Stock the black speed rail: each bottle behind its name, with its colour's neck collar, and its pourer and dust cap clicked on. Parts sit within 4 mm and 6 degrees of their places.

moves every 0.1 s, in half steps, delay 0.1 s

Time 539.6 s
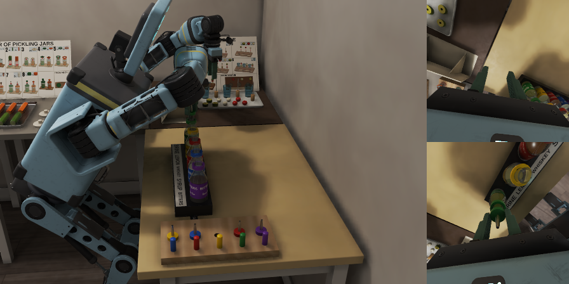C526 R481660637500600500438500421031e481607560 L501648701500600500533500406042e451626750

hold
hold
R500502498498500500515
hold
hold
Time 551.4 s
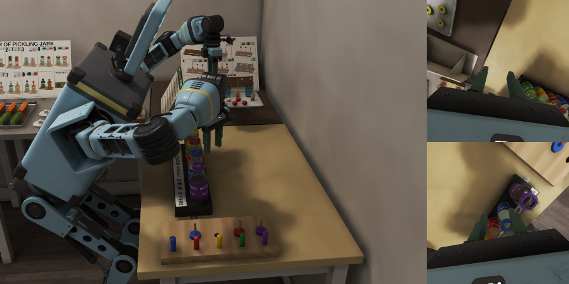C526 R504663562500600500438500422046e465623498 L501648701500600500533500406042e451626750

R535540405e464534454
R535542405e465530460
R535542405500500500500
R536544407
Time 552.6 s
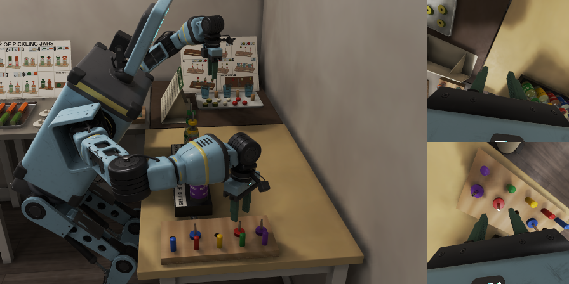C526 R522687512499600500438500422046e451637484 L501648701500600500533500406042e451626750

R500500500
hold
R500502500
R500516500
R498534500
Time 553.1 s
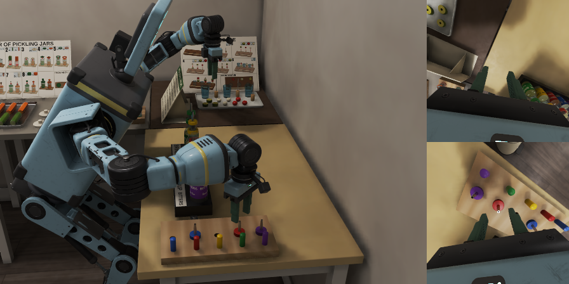C526 R522688512500600500438500422046e451638483 L501648701500600500533500406042e451626749

R498548500
R498554500
R498546500
R498534500
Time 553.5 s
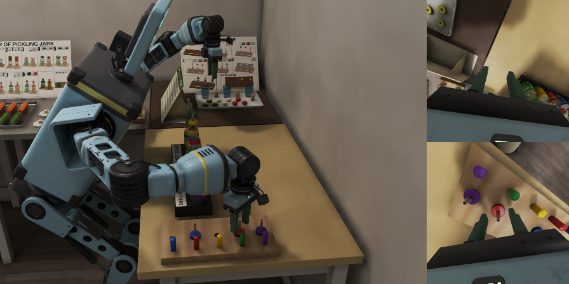C526 R522699512500600500438500422046e451641483 L501648701500600500533500406042e451626749

R498520500
R500510500
R500504500
hold
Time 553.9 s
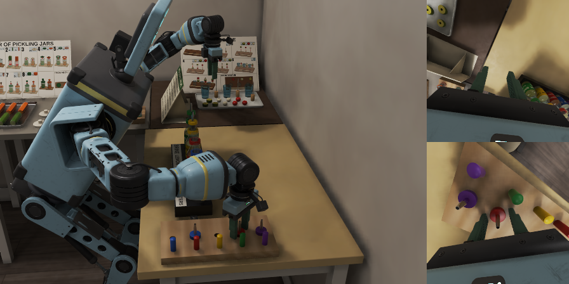C526 R522702512500600500438500422046e451642483 L501648701500600500533500406042e451626749

R500500500
R502498500500500500460
R500498500500500500460
R500500500500500500460
R500500500500500500468
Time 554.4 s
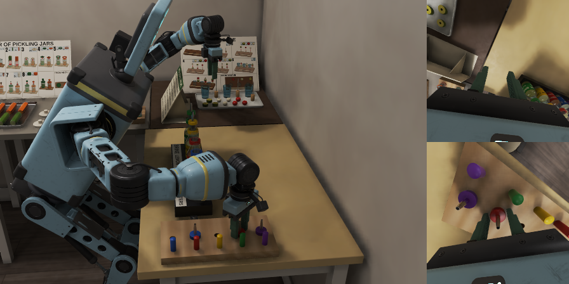C526 R522702512500600500438500422031e451642483 L501648701500600500533500406042e451626749

R500496500
R500474502
R497448507
R488432529
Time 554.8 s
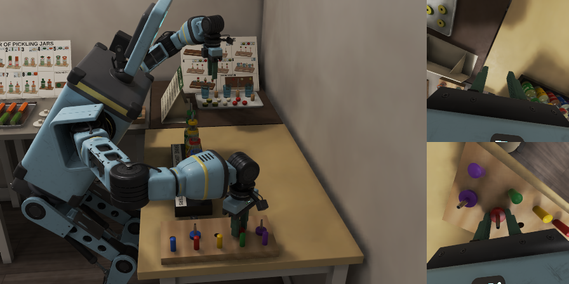C526 R522698512500600500438500422031e451641483 L501648701500600500533500406042e451626750

R478426552e501470506
R471428567e506470507
R467432576e511468512
R466436581e518470517
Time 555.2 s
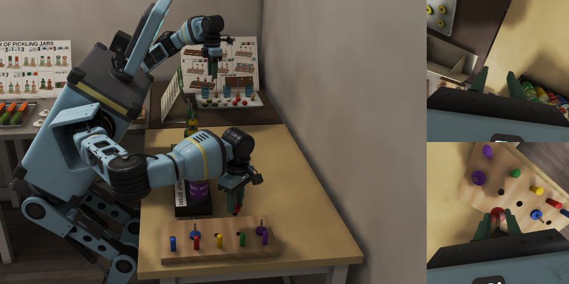C526 R516682524500600500438500422031e452634484 L501648701500600500533500406042e451626749

R464438583e520474518
R463442585e523472522
R461448588e526468527
R462448590e529464533
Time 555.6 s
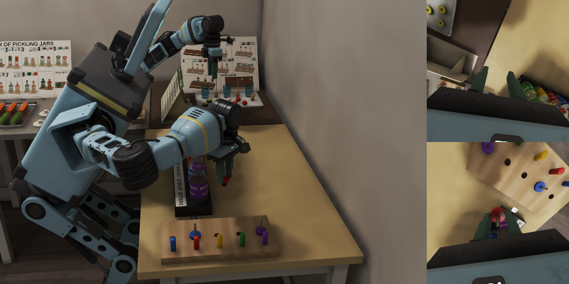C526 R508669543500600499438500422031e457628489 L501648701500600500533500406042e451626750

R462450590e531460539
R462452590
R460458592
R459462595
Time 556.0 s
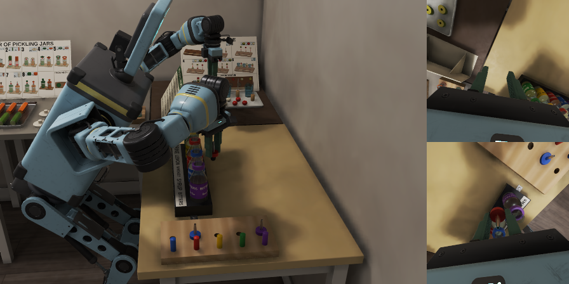C526 R500658563500600500438500422031e464619499 L501648701500600500533500406042e451626750

R459468597e533460560
R459478597e530458565
R459488595e529464568
R464502581
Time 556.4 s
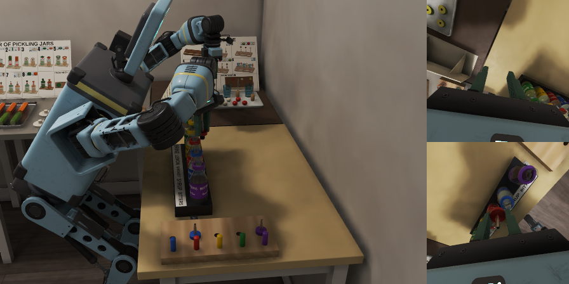C526 R491652584500600499438499422031e471611513 L501647701500600500533500406042e451626750

R474510563
R487510533
hold
hold
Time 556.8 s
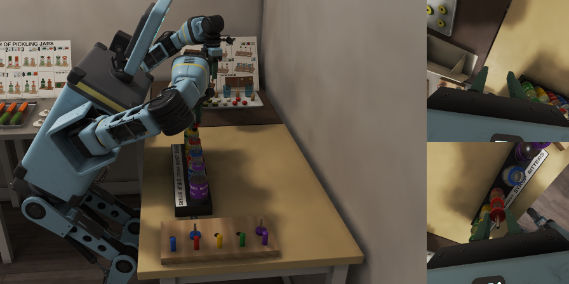C526 R486654595500600500438500422031e474609520 L501648701500600500533500406042e451626750

R500500500
hold
R500506500
R502512500
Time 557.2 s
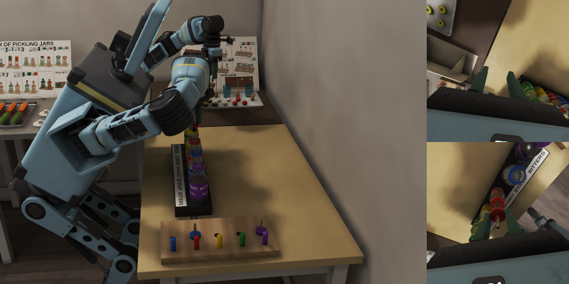C526 R486654595500600500438500422031e474610520 L501648701500600500533500406042e451626750

R502518500
R500522500
R500524500
R500524500
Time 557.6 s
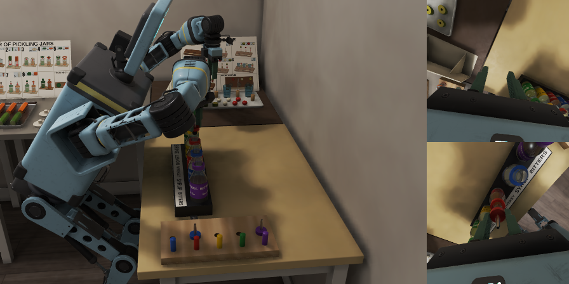C526 R486658595500600500438500422031e475612519 L501648701500600500533500406042e451626750

R500522500
R500520500
R500522500
hold
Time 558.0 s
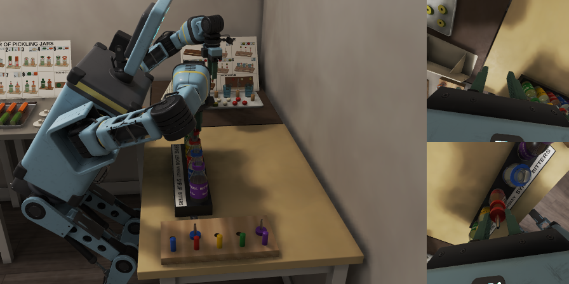C526 R486661595500600500438500422031e476613519 L500647701500600500533500406042e451626750

R500512500e498496500
R500502500e496492501
R500500500e500500500
hold
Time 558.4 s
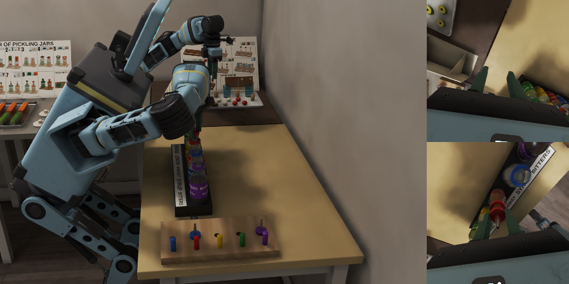C526 R486661595500600500438500422031e475612519 L501648701500600500533500406042e451626750

hold
hold
R500500500500500500515
hold
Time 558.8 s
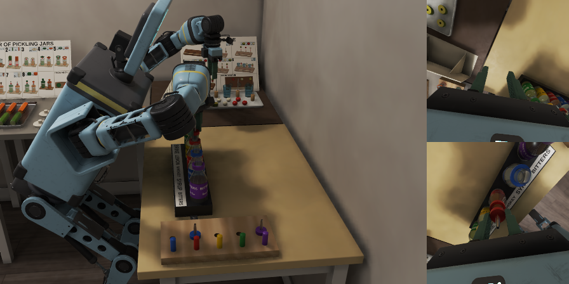C526 R486661595500600500438500422039e475612519 L501648701500600500533500406042e451626750

hold
hold
R500486498
R499458496
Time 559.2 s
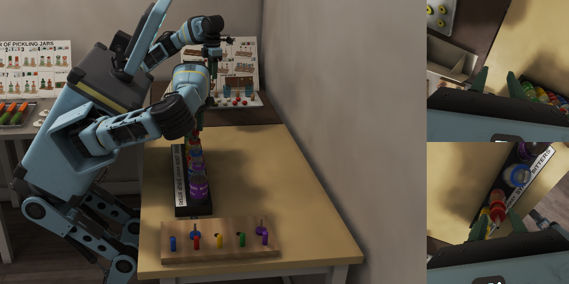C526 R486660595500600500438500422046e475612519 L501648701500600500533500406042e451626750

R501438485
R502434471
R503444454e471482469
R503462438
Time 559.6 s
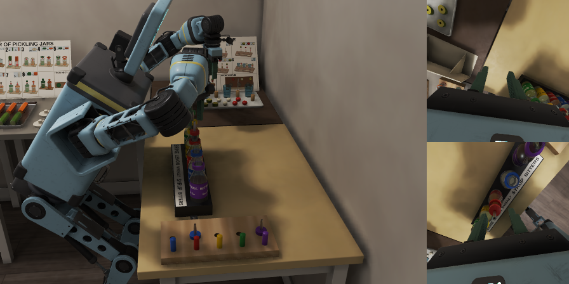C526 R486646589500600500438500422046e471608515 L501648701500600500533500406042e451626750

R504480422
R504498411
R504514403e457532429
R505526399e450538427
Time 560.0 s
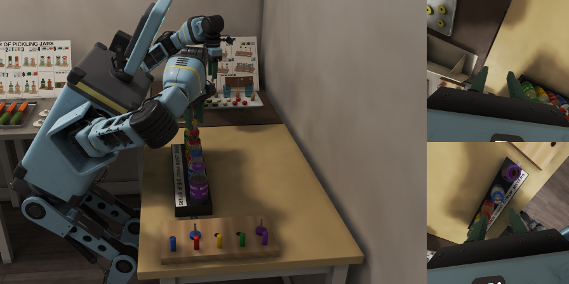C526 R487645570500600500438500422046e462613500 L501648701500600500533500406042e451626750

R505536399e446546428
R504544401e445552434
R504550403e440552439
R505556405
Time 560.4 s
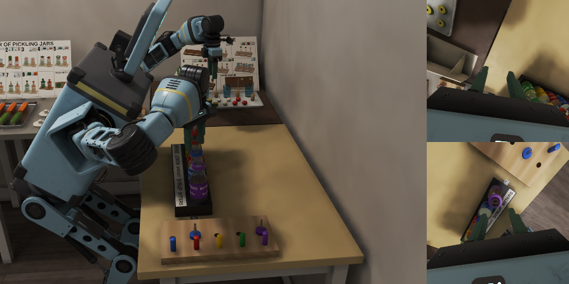C526 R488654548500600500438500422046e450624486 L501648701500600500533500406042e451626750

R503560409
R504564413
R503568416
R503570418
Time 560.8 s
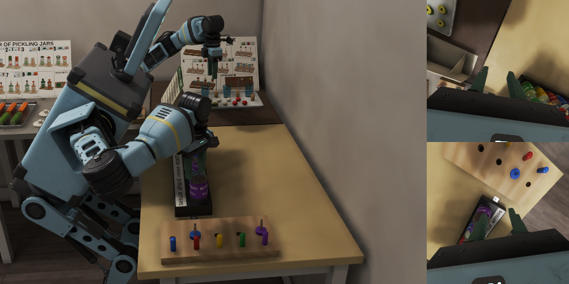C526 R489668528500600500438500422046e436635477 L501648701500600500533500406042e451626750

R504568422
R503564428
R502558440
R502546453
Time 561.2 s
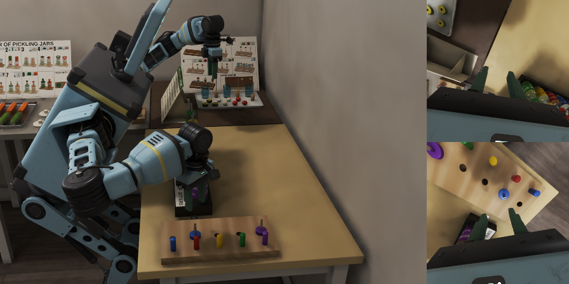C526 R490683513500600500438500422046e425642473 L501648701500600500533500406042e451626750

R502530469
R499512488
R500502498
R500500500
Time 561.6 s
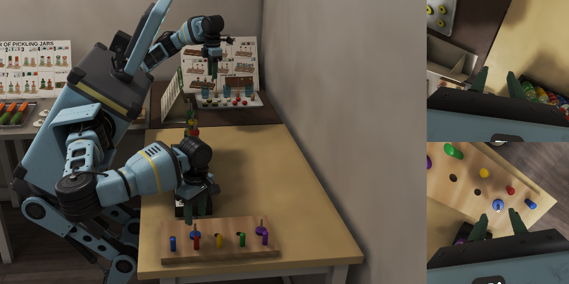C526 R490687509500600500438500422046e423643472 L501648701500600500533500406042e451626750

R500500500500498500500
hold
hold
R500518500
R500536500
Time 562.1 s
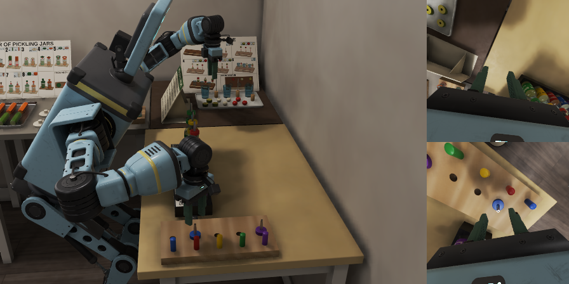C526 R490687509500600500438500421046e423644472 L501648701500600500533500406042e451626750

R498548500
R500552500
R500546500
R498534500
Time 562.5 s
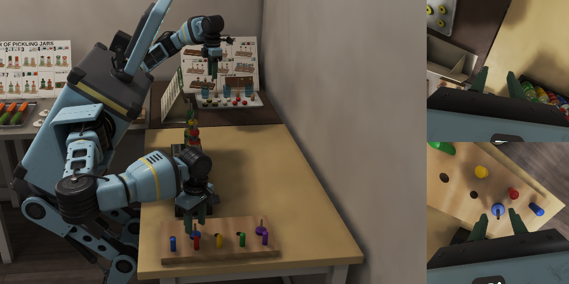C526 R490698509500600500438500421046e422645472 L501648701500600500533500406042e451626750

R498520500
R500510500
hold
hold
